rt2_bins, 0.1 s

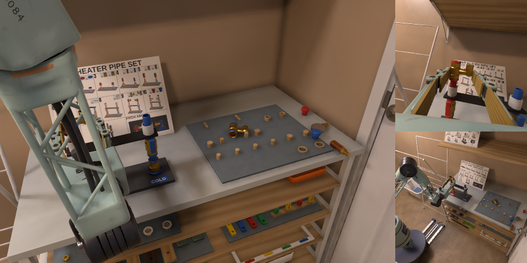R 819 277 240, 63 77 6, 78 -63 -1, 71. Base. Camera 386 -260 623, 75 35 -55, 40 -92 -4

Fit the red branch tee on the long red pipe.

0 128 128 125 128 128 128 166 128 128 128
